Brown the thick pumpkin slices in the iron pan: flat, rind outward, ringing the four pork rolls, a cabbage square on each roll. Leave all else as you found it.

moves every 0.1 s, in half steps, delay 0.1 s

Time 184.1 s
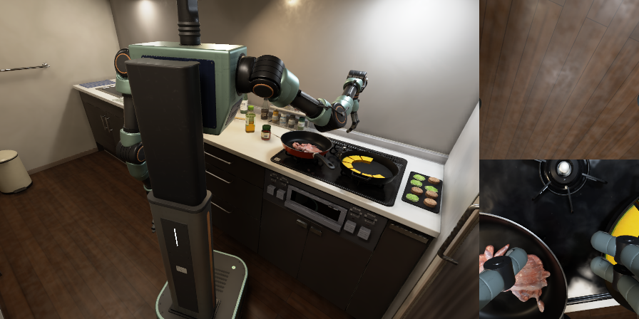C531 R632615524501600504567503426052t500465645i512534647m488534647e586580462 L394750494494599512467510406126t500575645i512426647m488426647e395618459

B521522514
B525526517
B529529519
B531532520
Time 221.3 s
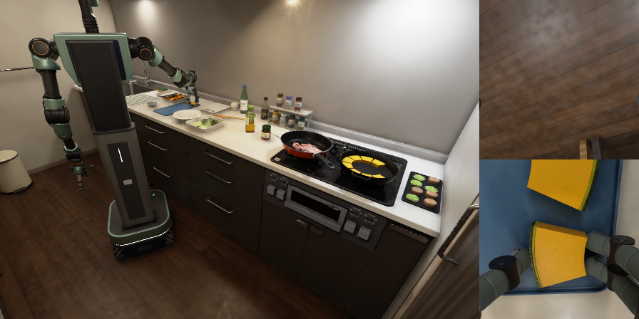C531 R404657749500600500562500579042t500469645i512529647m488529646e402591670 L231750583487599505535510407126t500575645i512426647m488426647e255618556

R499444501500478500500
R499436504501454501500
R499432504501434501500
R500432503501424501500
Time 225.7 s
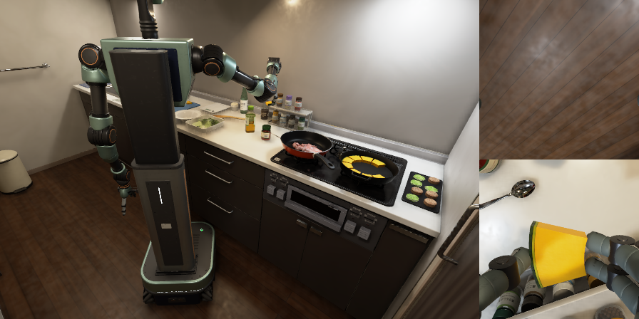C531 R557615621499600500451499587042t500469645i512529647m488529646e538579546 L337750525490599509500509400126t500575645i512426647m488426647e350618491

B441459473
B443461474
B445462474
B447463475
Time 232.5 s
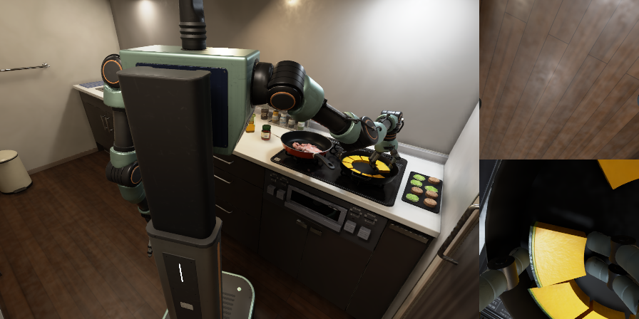C531 R669644476520598499402520506046t500467645i512530647m488530647e598581424 L401750456493599512472510404126t500575645i512426647m488426647e404618421

R499496499500500497500i500502500m500502500
R500494497499500490500
R501490499499500482500i500499500m500499500
R501490501500500483500t500504500i500497500m500497500
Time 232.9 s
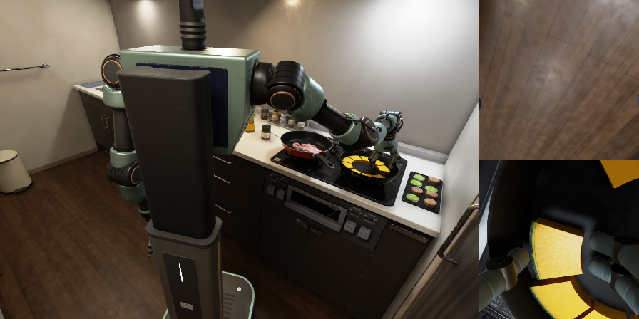C531 R669644476523597498403523506049t500466645i512532647m488532647e598582423 L401750456493599512472509404126t500575645i512426647m488426647e404618421

R503494503500500489500t500503500
R504498504
R503500506t500505499i500496499m500496499
R503498506t500501500i500499500m500499500
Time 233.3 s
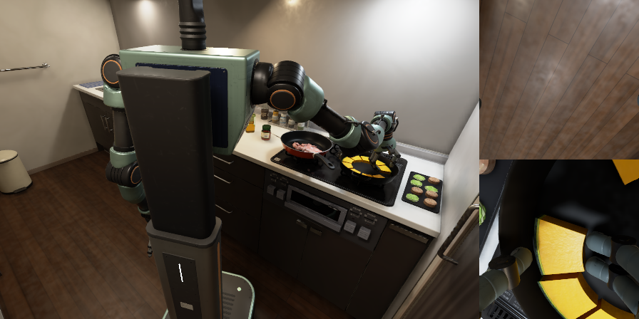C531 R670643477531595498405531506044t500469645i512530647m488530647e597584421 L401750456493599512473510404126t500575645i512426647m488426647e404618421

R500498503t500504500i500497500m500497500
hold
R499498499t500502500
Rt500505499i500495499m500496499
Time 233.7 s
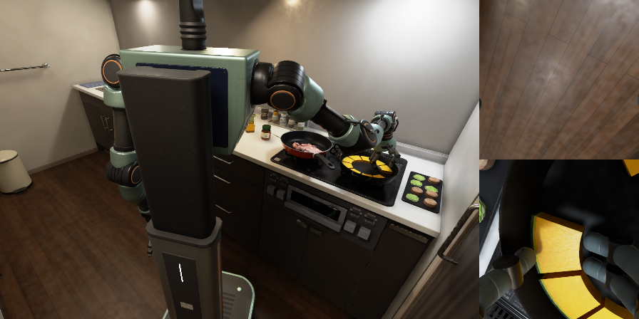C531 R671644478531595498405531506037t500473645i512527646m488527646e597583422 L401750456493599512473510404126t500575645i512426647m488426647e404618421

Rt500501500i500499500m500499500
Rt500499500
Rt500498501
hold
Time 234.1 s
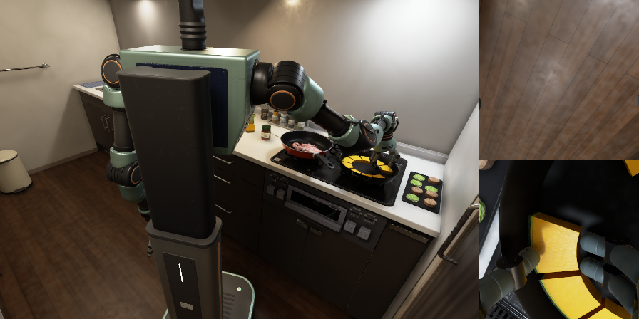C531 R671644478531595498405531506033t500475645i512525646m488525646e597583423 L401750456493599512472510404126t500575645i512426647m488426647e404618421

hold
R496488499499502499500
R493478499
R493462499
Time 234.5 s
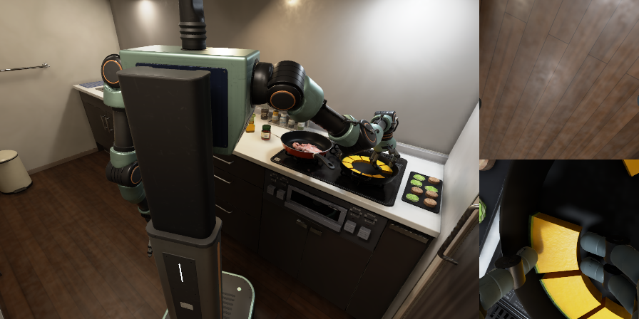C531 R671643478532595498405532506035t500474646i512525646m488525646e597583423 L401750456493599512473510404126t500575645i512426647m488426647e404618421

R496444499t500497500i500503500m500503500
R501420501503508509500
R504400504505516517500t500496500i500504500m500504500
R497378508507516521500t500495500i500505500m500505500
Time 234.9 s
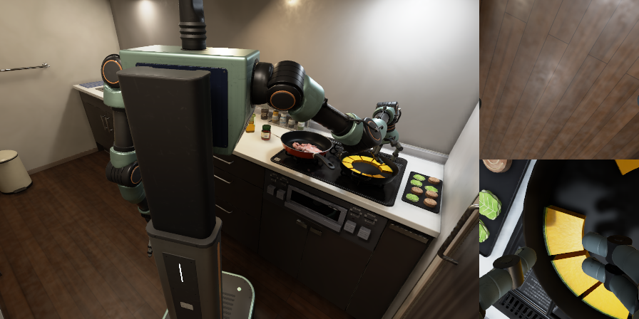C531 R671632478530595497405530509039t500472646i512527646m488527646e599580422 L401750456493599512473510404126t500575645i512426647m488426647e404618421

R480374508510510524500
R455376508513494521500t500495500i500505500m500505500
R431394506513476519500
R407434505507460513500
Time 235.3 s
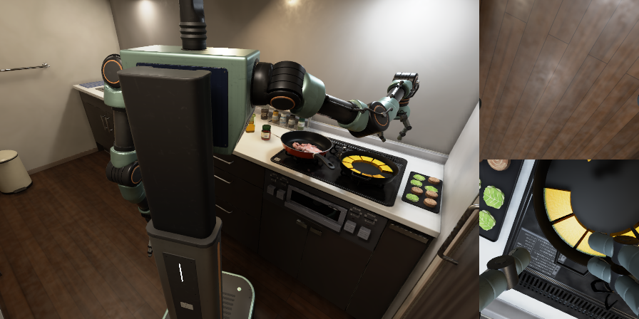C531 R666605481513599503402513515048t500467646i512532646m488532646e604569425 L401750456493599512472509404126t500575645i512426647m488426647e404618421

R392470505500450508500
R407496505497458506500
R435506502497472506500
R466506500499486504500
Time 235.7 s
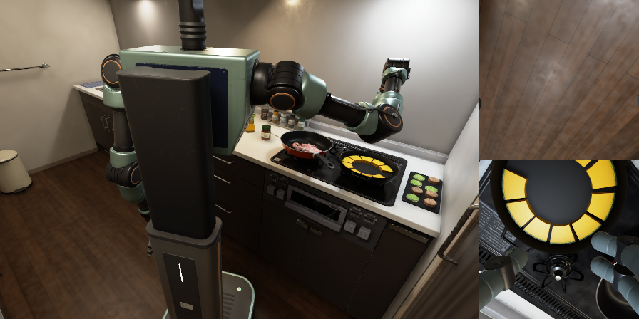C531 R646596482505600508401506485053t500465646i512534646m488534646e606568414 L401750456493599512472510404126t500575645i512426647m488426647e404618421

hold
hold
R497498497
hold
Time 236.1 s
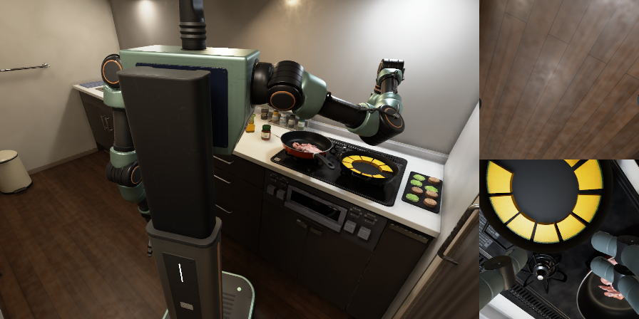C531 R642597482503600507402504479053t500465646i512534646m488534646e606569413 L401750456493599512472510404126t500575645i512426647m488426647e404618421

hold
B502501501
B505504502
B510507504
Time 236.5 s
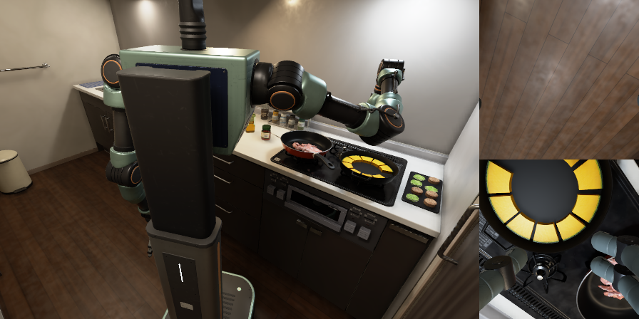C531 R642598482503600507402504479053t500465646i512534646m488534646e606569413 L401750456493599512473510404126t500575645i512426647m488426647e404618421

B514509507
B518512509
B521515510
B525517512
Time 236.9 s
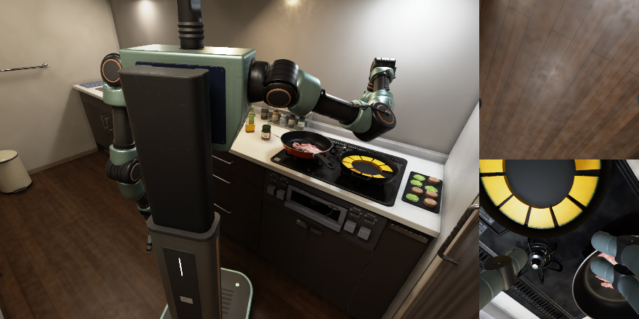C531 R638597492502600507403504477053t500465646i512534646m488534646e603569422 L398750461493599512474510404126t500575645i512426647m488426647e401618426

B528520514
B532523516
B535525517
B539527519
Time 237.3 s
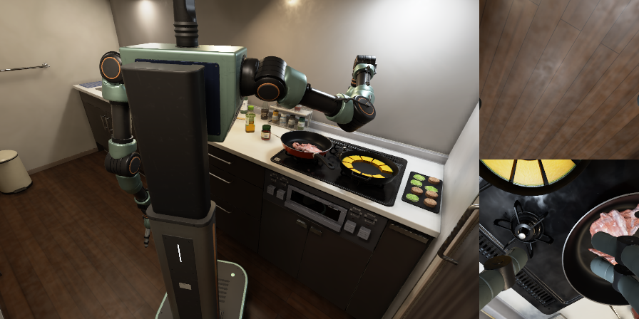C531 R629598513502600508404504473053t500465646i512534646m488534646e597569442 L390750472492599512478510403126t500575645i512426647m488426647e395618437

B541529520
B544531522
B547533523
B550535524
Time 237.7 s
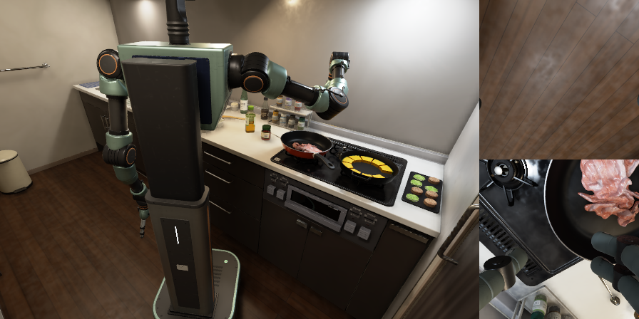C531 R613598543502600507406504467053t500465646i512534646m488534646e586569470 L377750488492599511485510402126t500575645i512426647m488426647e385618453

B550536525
B553538527
B554539527
B557541528
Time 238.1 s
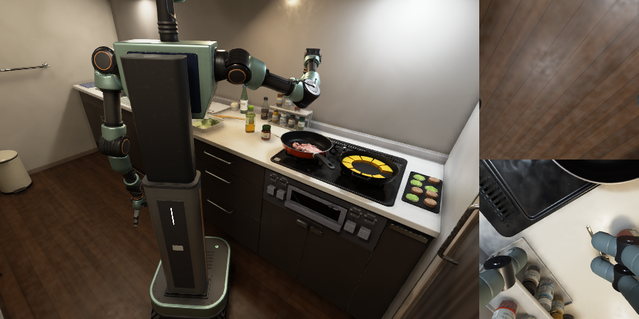C531 R591598580501600507409504460053t500465646i512534646m488534646e570569505 L360750506491599510492509401126t500575645i512426647m488426647e371618472

B558542528
B558542529
B560543530
B560543530
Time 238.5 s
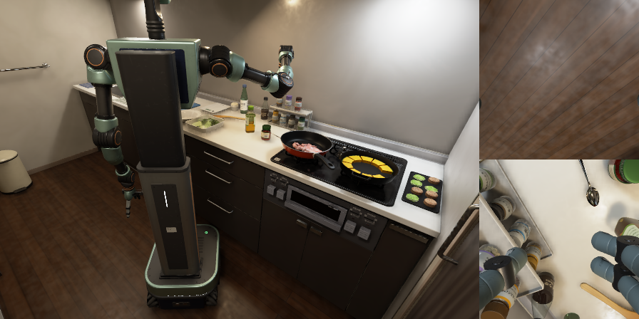C531 R563598619500600507412504452053t500465646i512534646m488534646e548569542 L340750525490599509501509400126t500575645i512426647m488426647e353618492

B560543529
B559542529
B559543529
B558542529
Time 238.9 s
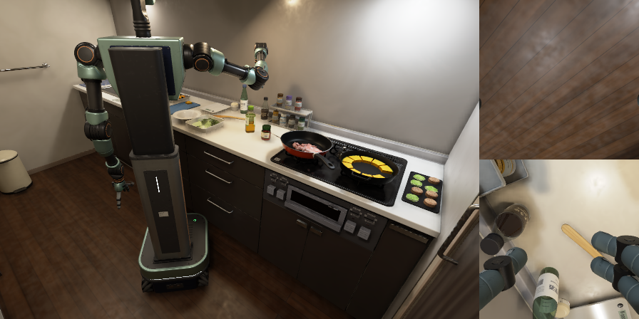C531 R530598657500600508417504444053t500465646i512534646m488534646e523568579 L316750543489599508510509401126t500575645i512426647m488426647e332618511

B557541528
B557541528
B556540528
B554539527
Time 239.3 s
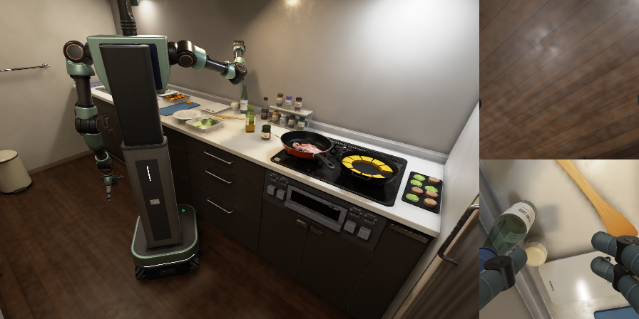C531 R496598690499600508422504437053t500465646i512534646m488534646e495568612 L292750558488599507519510402126t500575645i512426647m488426647e311618527

B552537526
B549535524
B548533523
B545532522
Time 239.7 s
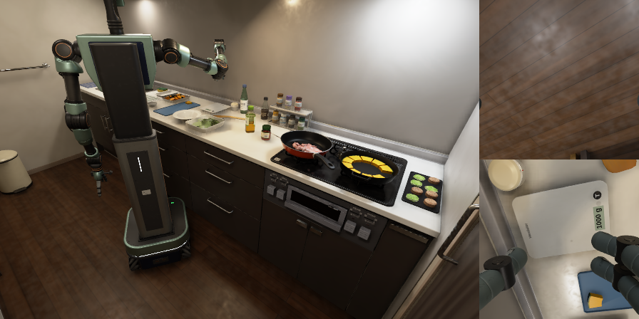C531 R461598718499600507428504431053t500465646i512534646m488534646e467568640 L269750570488599506527509404126t500575645i512426647m488426647e291618541

B542530521
B540528520
B536525518
B533523516
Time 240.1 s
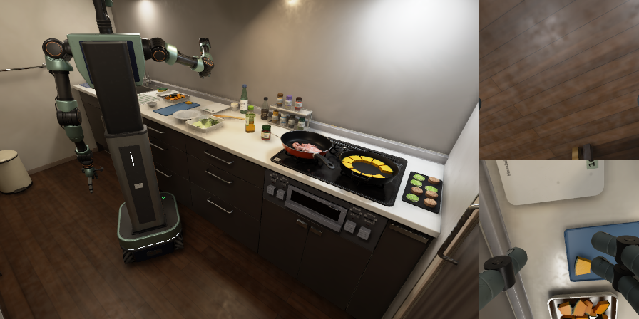C531 R432598738498600507432504426053t500465646i512534646m488534646e443568660 L250750578488599506533509406126t500575645i512426647m488426647e273618550

B530522515
B526519513
B523516511
B519512509
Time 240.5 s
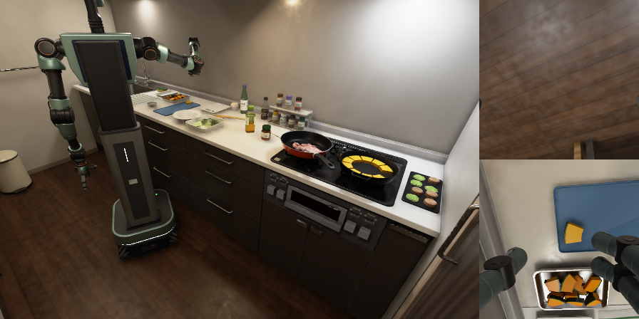C531 R410598751498600507436504423053t500465646i512534646m488534646e425568674 L236750582487599505537509408126t500575645i512426647m488426647e261618556

B515510507
B511507505
B507505503
hold
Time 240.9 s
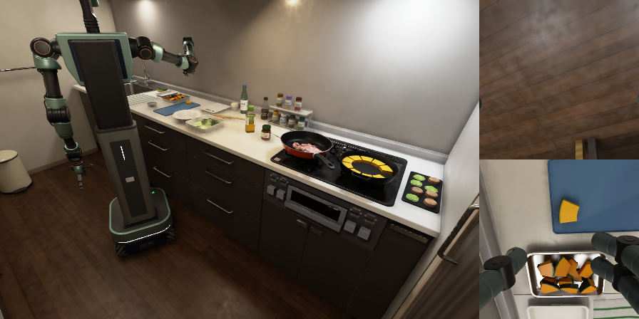C531 R399598758498600507438504422053t500465646i512534646m488534646e416568681 L229750585487599505539509408126t500575645i512426647m488426647e254618559

hold
hold
hold
hold
